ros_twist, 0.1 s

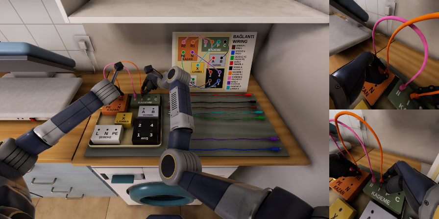R 650 105 982, -6 59 -81, 98 18 5, 1, tips 16 36 124, 16 58 127, 7 45 63, -10 43 56, -22 42 51. L 642 215 981, 52 -32 -80, -50 -86 2, 1, tips 14 -36 124, 16 -58 126, 6 -45 63, -10 -43 56, -22 -42 51. Base. Head 0 48. Camera 113 2 1455, 67 0 -75, 0 -100 0

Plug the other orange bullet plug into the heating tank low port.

right_twist: {linear: {x: 0.002, y: -0.001, z: -0.023}, angular: {x: 0.00, y: 0.00, z: 0.00}}
right_gripper: {position: 0.000}
right_thumb: {thumb_x: 0.000, thumb_y: 0.000, thumb_z: 0.000}
right_index: {index_x: 0.000, index_y: 0.000, index_z: 0.000}
right_middle: {middle_x: 0.000, middle_y: 0.000, middle_z: 0.000}
right_ring: {ring_x: 0.000, ring_y: 0.000, ring_z: 0.000}
right_little: {little_x: 0.000, little_y: 0.000, little_z: 0.000}
left_twist: {linear: {x: 0.002, y: 0.001, z: -0.014}, angular: {x: 0.00, y: 0.00, z: 0.00}}
left_gripper: {position: 0.000}
left_thumb: {thumb_x: 0.010, thumb_y: -0.007, thumb_z: 0.000}
left_index: {index_x: 0.001, index_y: 0.012, index_z: -0.001}
left_middle: {middle_x: 0.000, middle_y: 0.000, middle_z: 0.000}
left_ring: {ring_x: 0.000, ring_y: 0.000, ring_z: 0.000}
left_little: {little_x: 0.000, little_y: 0.000, little_z: 0.000}
cmd_vel: {linear: {x: 0.000, y: 0.000}, angular: {z: 0.00}}
head: {pan: 0.00, tilt: 0.00}
